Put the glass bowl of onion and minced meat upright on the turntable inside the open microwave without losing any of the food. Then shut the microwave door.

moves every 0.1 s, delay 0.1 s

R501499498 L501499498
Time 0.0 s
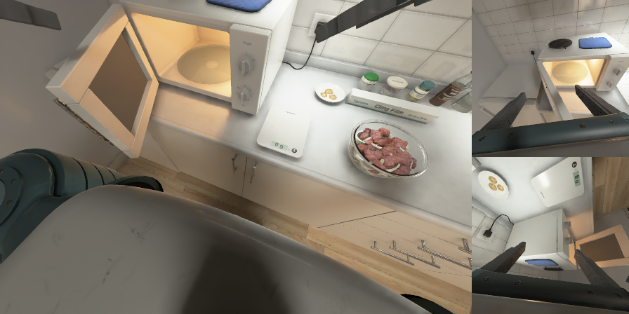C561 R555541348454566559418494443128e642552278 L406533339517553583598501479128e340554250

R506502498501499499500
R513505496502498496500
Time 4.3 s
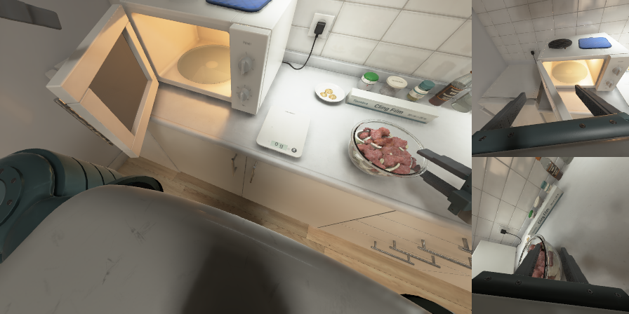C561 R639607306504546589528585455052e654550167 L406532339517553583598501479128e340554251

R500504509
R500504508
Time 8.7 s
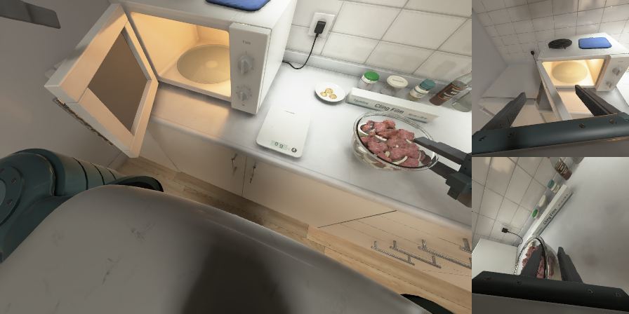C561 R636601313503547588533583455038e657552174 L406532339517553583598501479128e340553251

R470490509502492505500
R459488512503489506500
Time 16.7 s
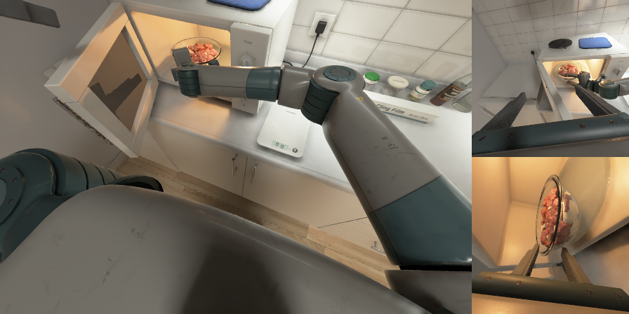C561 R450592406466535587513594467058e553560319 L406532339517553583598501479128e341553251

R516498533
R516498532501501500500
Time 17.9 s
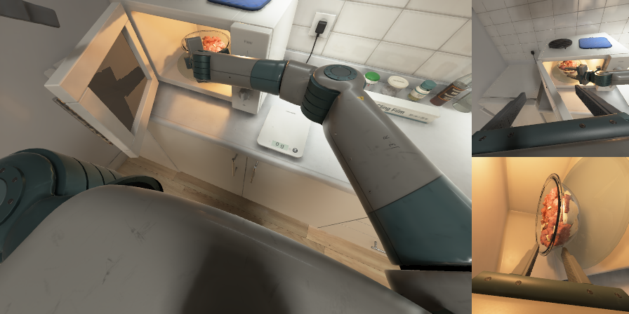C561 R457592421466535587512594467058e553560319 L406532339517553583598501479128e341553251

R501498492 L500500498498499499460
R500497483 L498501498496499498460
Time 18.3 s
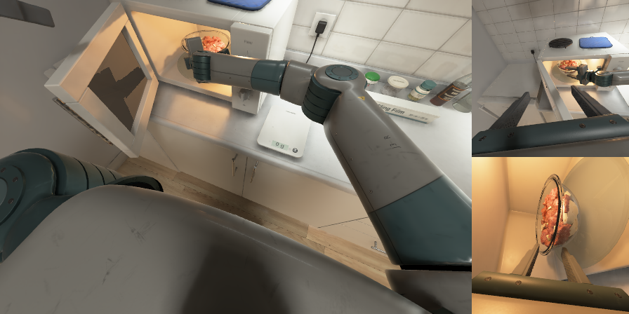C561 R456592418466535588512594468057e555560319 L406532338518555582598499480083e341552251

R496496446e513496501 L492508498485496493460
R496496440e513488501 L490510498481495492477
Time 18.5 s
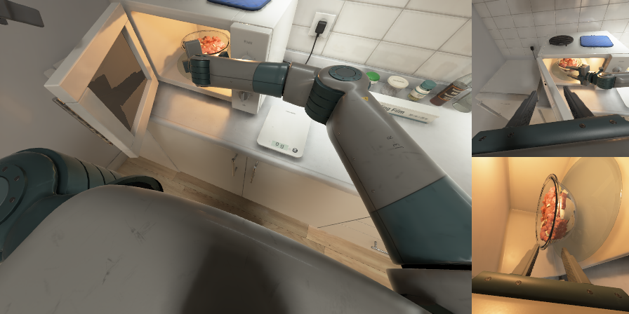C561 R456592412466534588512594468057e557560319 L405533338518559578598495481043e341550252

R498495436e513483501 L489511498479494490500
R501496434499499499500e512483501 L488511497477493490500
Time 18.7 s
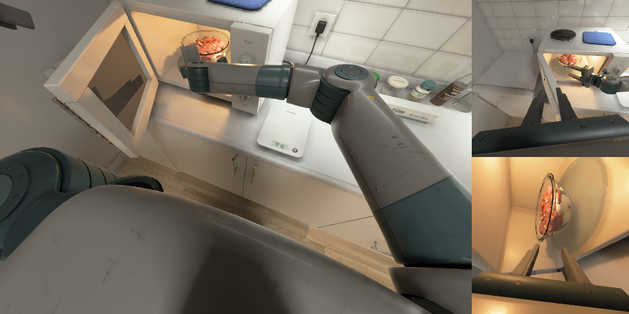C561 R455591405466534588512594468057e558559319 L403535338519565574598490484030e341548252

R508496433498498499500e518486500 L488511497477494490500
R516496434497497498500e523487500 L489511497476494490500e500482512
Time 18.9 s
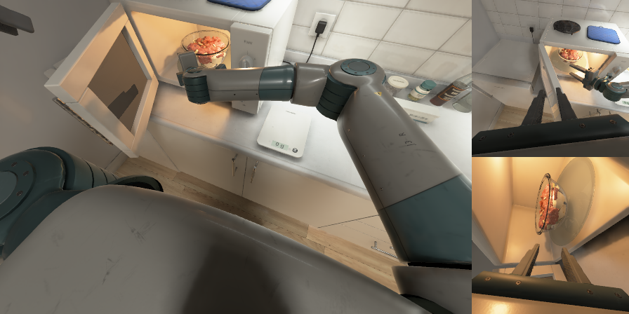C561 R455591392466534587513594468057e562555319 L401537338521574564598481490030e341543254

R526496436495496498500e533486498 L489511497476494489500e501484513
R534496439494494497500 L489511496476494489500
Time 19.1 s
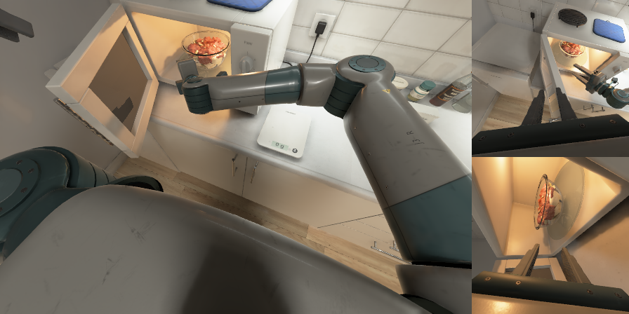C561 R457591382465536586514593467057e567554319 L399540338523581554597475496030e341541256

R543496444493493496500 L489510496476494490500e501484509
R550495448492492496500 L489510496477494490500e503476502
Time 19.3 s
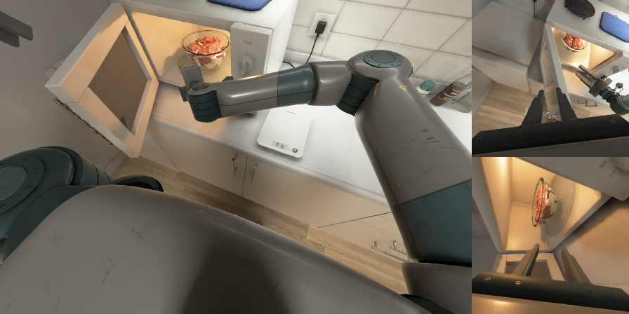C561 R461590375463538585515592465057e570552319 L398541338526585547595470501030e341540257

R556495454491492495500 L489510496477494490500e504474502
R561495460490492495500 L490512496477494490500
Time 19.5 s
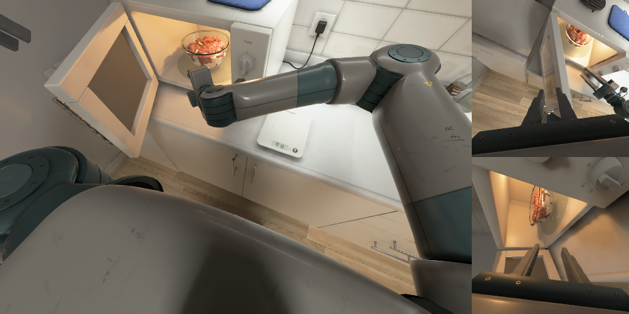C561 R470589365460544581520590461057e584548316 L395543337530589533593465510030e342534258

R565494467490492494500 L493522496479495491500
R567494472489493494500e570466469 L497533497482496493500
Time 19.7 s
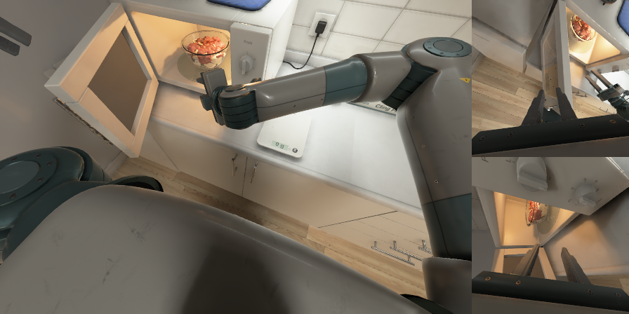C561 R479588359458549576524587458057e595543313 L394545337535591523590461518030e342532259

R569494477489493493500e569463463 L506541499488497495500
R568493479490493493500e567461458 L515540499
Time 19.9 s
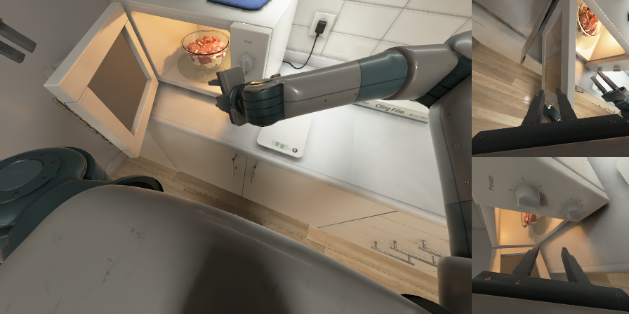C561 R490588355457554572529584454057e606538307 L393551337538591514588460524030e342532258

R564494482491494494500e562463456 L525529499498498499500
R557493484492494495500 L533516500500498500500
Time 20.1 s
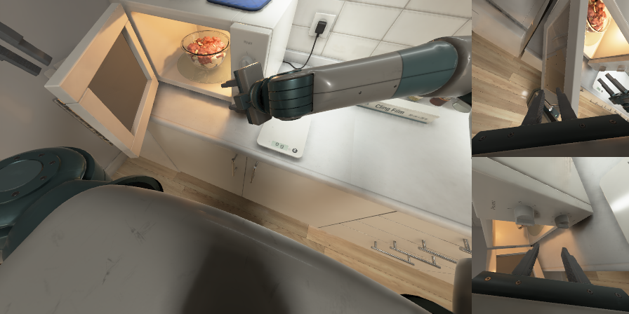C561 R498587352456559568532581451057e611535304 L395556337539591512588459526030e342533258

R545494488493496496500 L540506502500495500500
R533496491494497497500 L545502503501492500500
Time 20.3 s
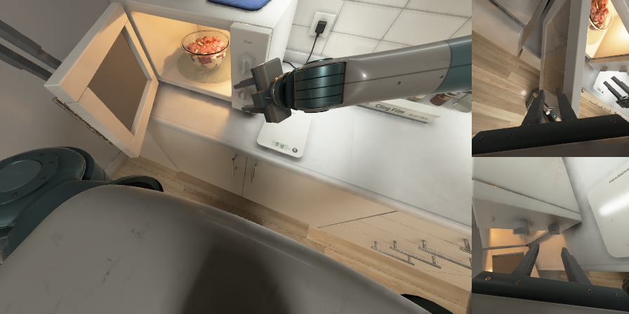C561 R509586349456563563537577449057e623528294 L401559337539591512587459527030e341533260

R519498494 L549500505501490499500e501498525
R510498497 L552499506501488499500e500503532
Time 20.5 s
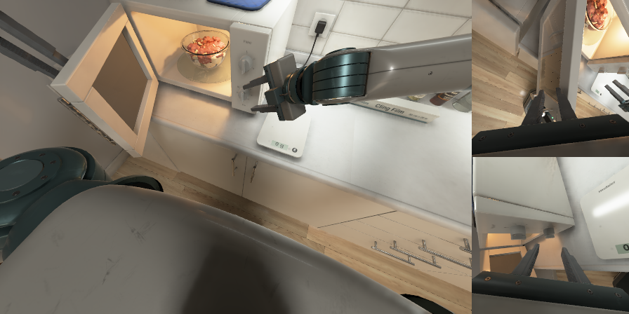C561 R514586348456566561539575447057e626525291 L407560338538591514586459531030e341532263

R504499498 L555499508501487498500
L558499510501485498500
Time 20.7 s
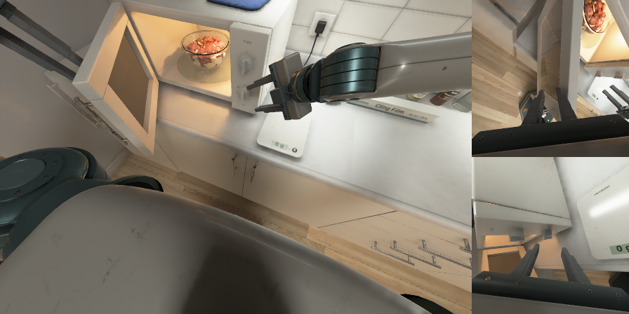C561 R515585348456567560540574446057e627525290 L416560339537591517584459536030e342533269

L560499514501484498500
L560499517501484498500
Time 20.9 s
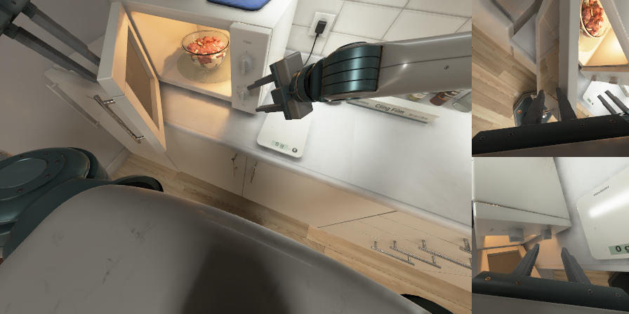C561 R516585348456567560540574446057e627525290 L422560340537591520581458541030e342533273

L556499519501485497500
L549499519501486497500
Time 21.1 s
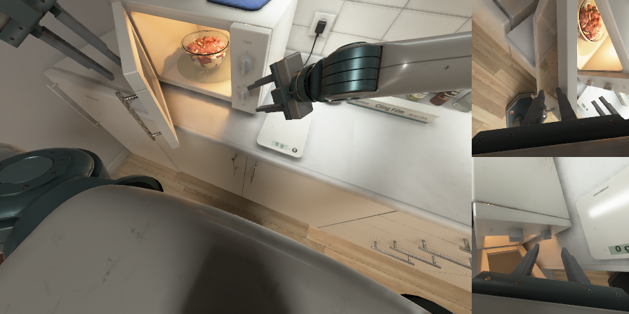C561 R516586348456567560540574446057e627525290 L432560343535591523577458548030e344534285

Re500499500 L544499520501487497500e542546601
L545499523501487498500e554540601
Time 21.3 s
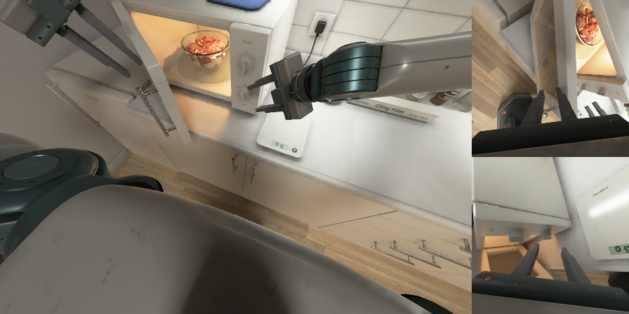C561 R516586348456567560540574446057e627525290 L440560346534590526573457554030e348540300

L548498528501486499500e559525592
Re500499500 L551497531501485499500e559509578
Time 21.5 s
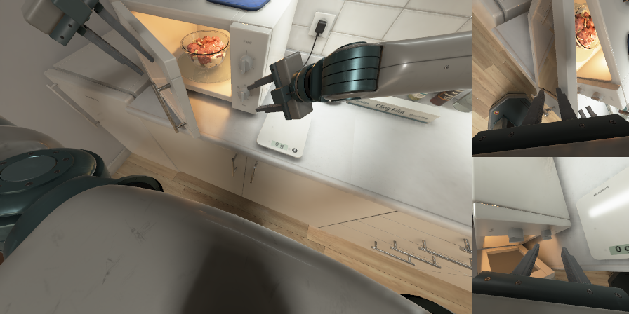C561 R516586348456567560540574446057e627525290 L446561349534590529568456558030e356548315

Re500500500 L550497533501485499500e553495561
L546497532502485499500e544487545
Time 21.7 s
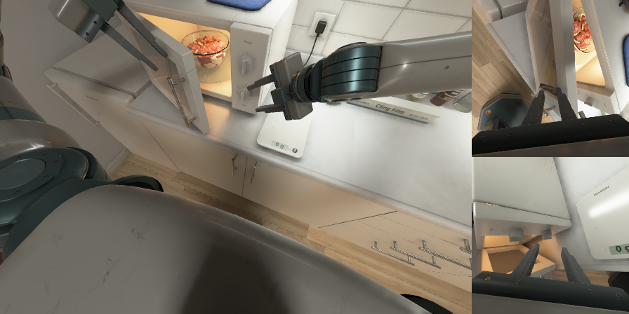C561 R516586347456567560540574446057e627524289 L456560356531589532562455565030e370550334

L540498531502486500500e538481535
L535499529502486499500e532481527
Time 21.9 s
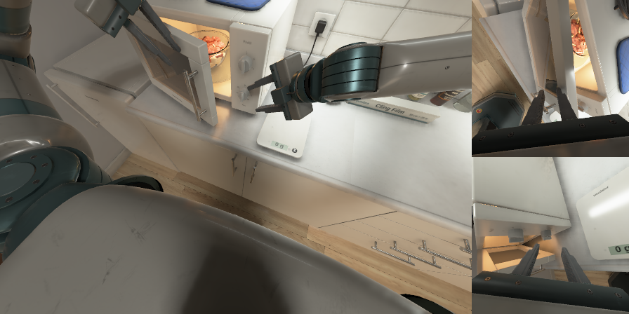C561 R516586347456567560540574446057e627524289 L462560360529589534557455568030e373549337

L531499527502487499500e528482522
L527499525502488499500e525483518
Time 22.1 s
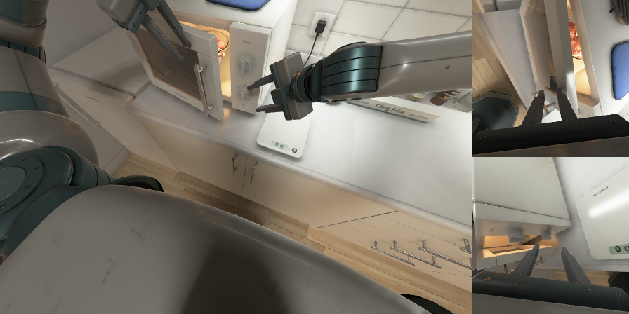C561 R515586347456567560540574446057e626524290 L467560365526589537552454572030e379546342

L523499522501490499500
L517498518
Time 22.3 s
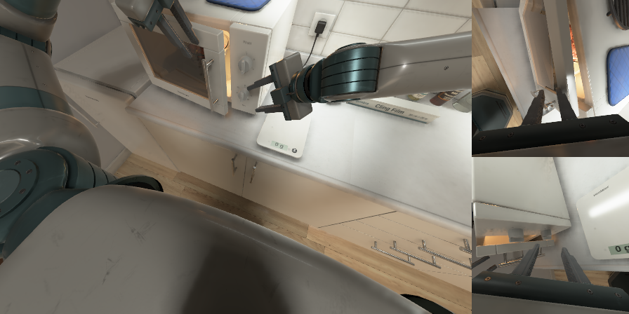C561 R515586347456567560540574446057e626524290 L473560370524589540545454576030e384542346

L512499514
L507499511501499500500
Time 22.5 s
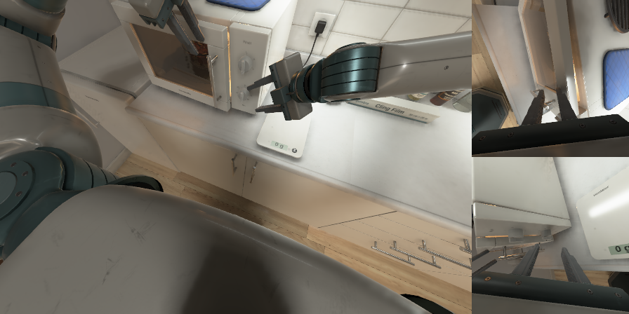C561 R515586347456567560540574446057e626524290 L476560373523588541542453578030e387541348

L505499509
L505499509
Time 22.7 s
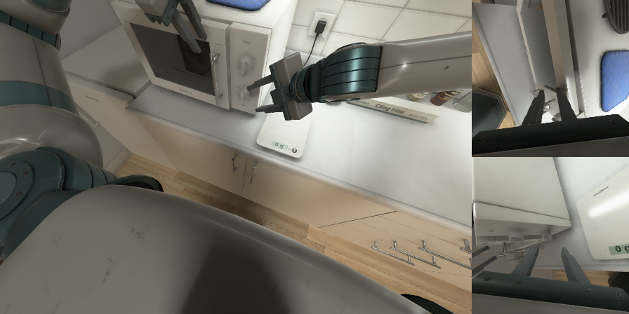C561 R515586347456567560540574446057e626524290 L476560374522588541542453578030e387541348

L506499511
L506499512
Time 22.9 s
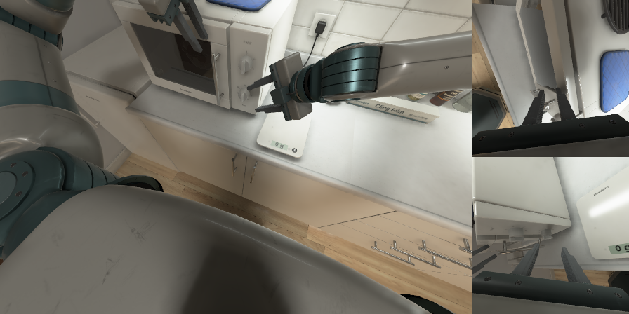C561 R515586348456567560540574446057e627524290 L477560376522589541542453578029e388541349

L505500509
L504500506
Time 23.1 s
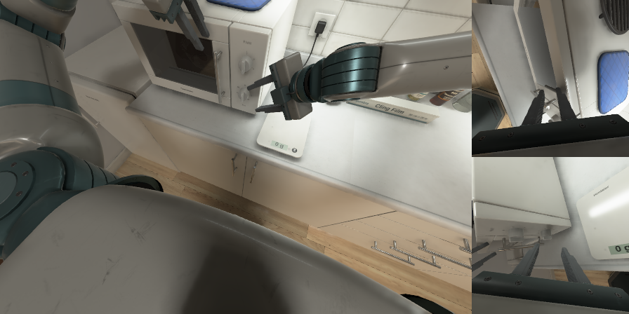C561 R515586348456567560540574446057e627525290 L478560377522589541542453578029e389541350

hold
L501498501
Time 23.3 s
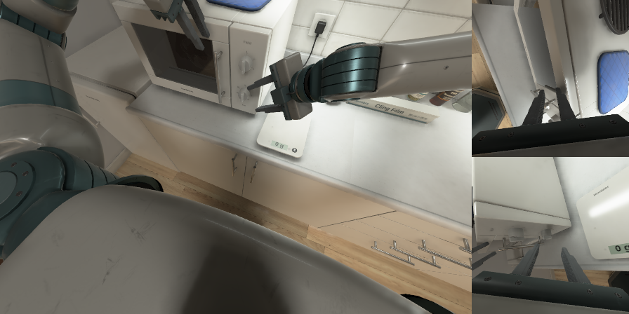C561 R516586348456567560540574446057e627525291 L478560378522589541542454578028e390542351

L498496495
R501500500 L492492485e486488489
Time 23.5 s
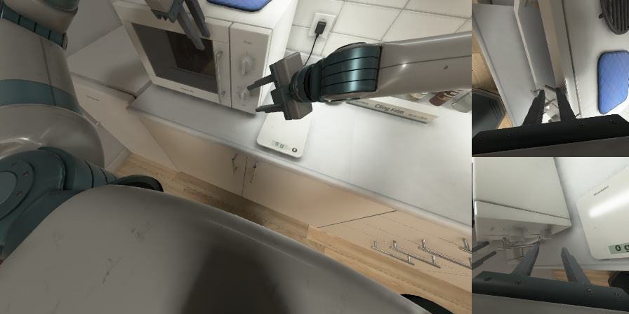C561 R516586348456567560540574446057e627525290 L478560378522589541542454578029e390542351

L486487474501500499540e482484485
L480484461501500500540e478482482
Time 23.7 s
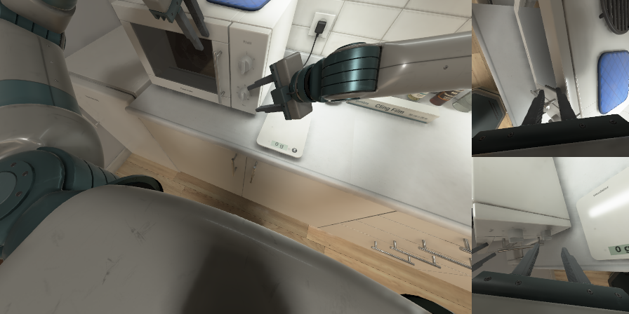C561 R515586348456567560540574446057e626524289 L477559375522589541542454578030e387539347

R499497496 L477482454501500500540
L478484456500500500537
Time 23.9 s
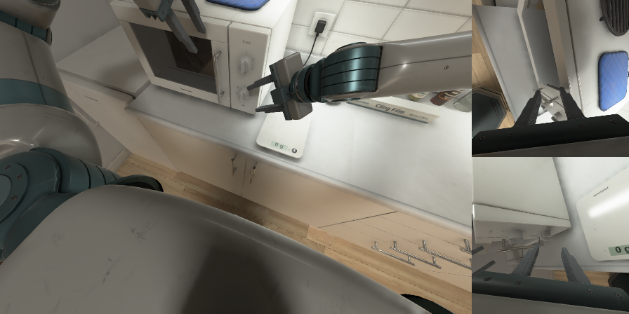C561 R515586347456567560540574446057e626524290 L473557370522588542542453578072e383536344

L480486460
L485489469
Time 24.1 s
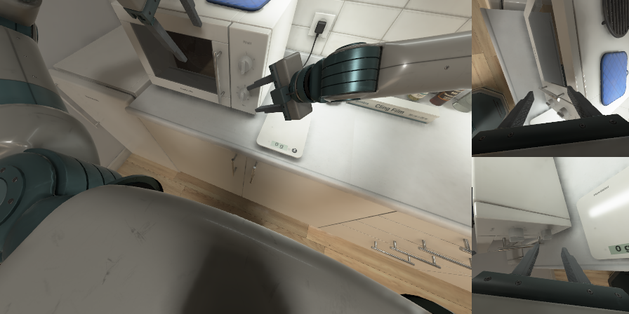C561 R515586347456567560540574446057e627524290 L471555365522588542542452577100e382535344

L489491477
L494494486
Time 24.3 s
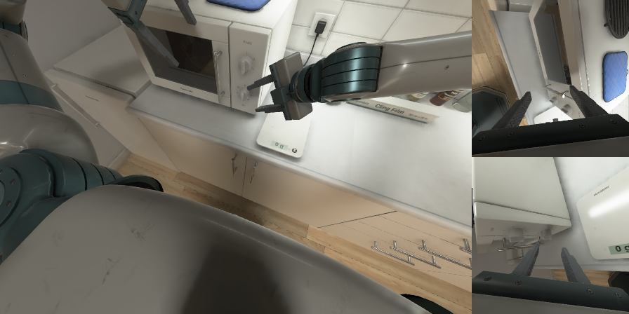C561 R515586347456567560540574446057e627524290 L467553358523588542542452577100e379534341

L497497492
L499498496
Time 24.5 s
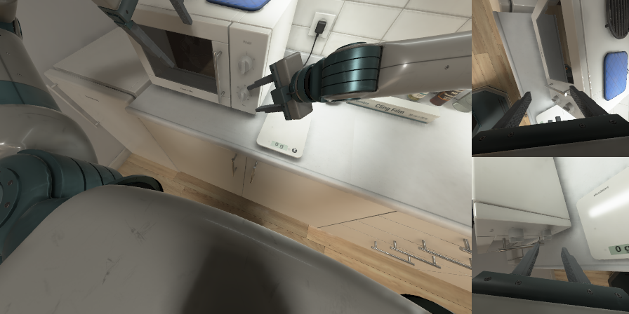C561 R515586348456567560540574446057e627524290 L466552356522588542542453577100e378533340

hold
hold
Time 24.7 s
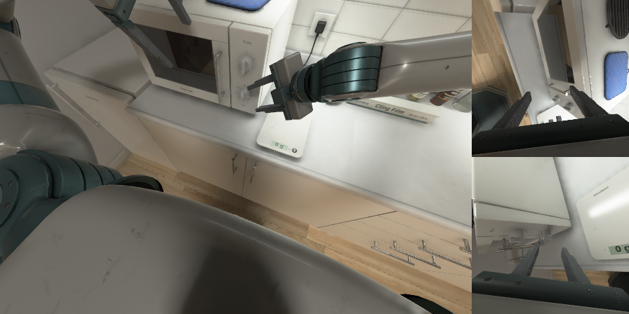C561 R515586348456567560540574446057e627524290 L466552356522588541542453578100e378533340

hold
R500499498
R501500498 L501498498
R501500497 L501497497
hold
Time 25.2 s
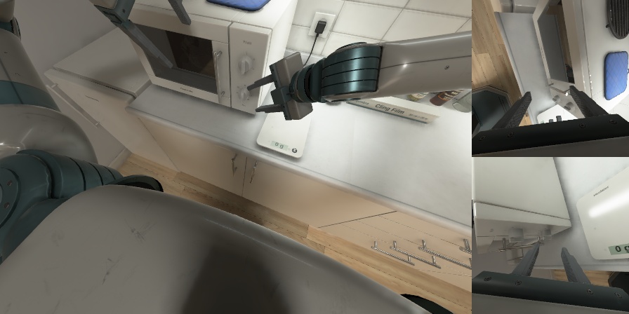C561 R515586347456567560540574446057e627524290 L466552356522588541542453578100e378533340

L501498497
hold
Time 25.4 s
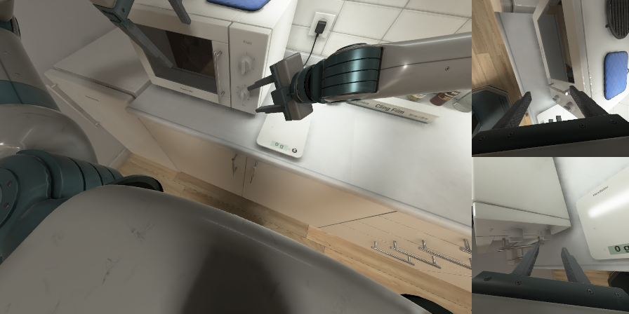C561 R516586347456567560540574446057e627525290 L466551356522588541542453578100e378533340

hold
hold
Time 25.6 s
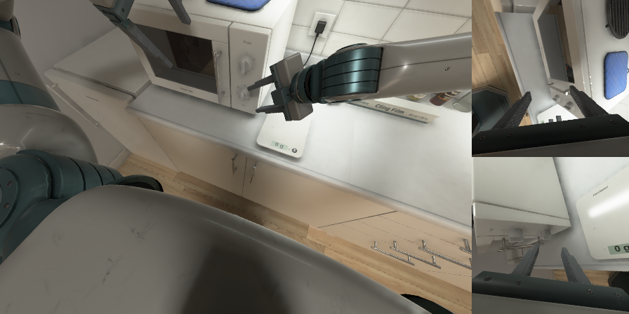C561 R516586347456567560540574446057e627525290 L466551356522588541542453578100e379533340

hold
hold
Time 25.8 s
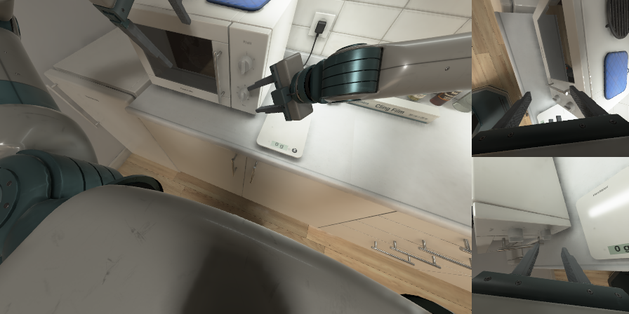C561 R516586347456567560540574446057e627525289 L466551356522588541542453578100e379533340

hold
hold
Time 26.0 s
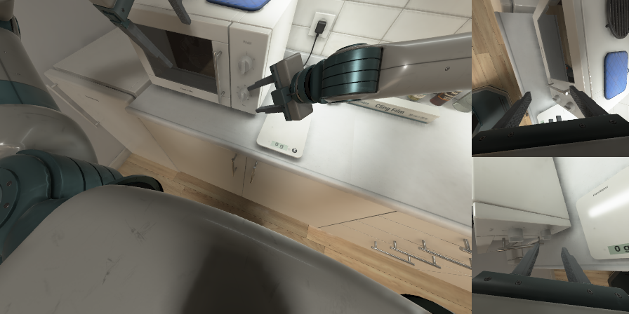C561 R516586347456567560540574446057e627525290 L466551356522588541542453578100e379533340

done
